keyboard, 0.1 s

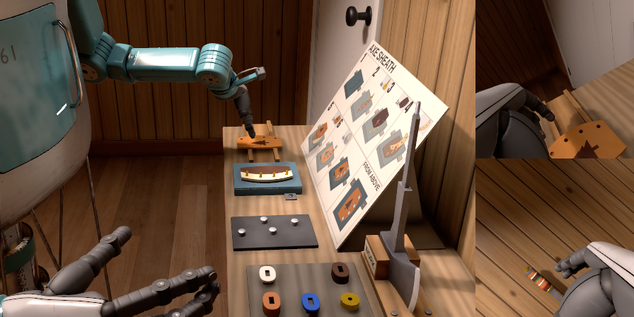R -75 299 387, 65 -9 75, 75 -5 -66, 96, tips 15 -12 123, 21 106 124, 4 106 125. L 28 487 1142, 34 94 1, 3 0 -100, 53, tips 15 -1 124, 15 -94 125, 7 -43 74. Base. Camera 552, 0 45 89, 100 1 0

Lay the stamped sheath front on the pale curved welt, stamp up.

L> d3 f3 w1
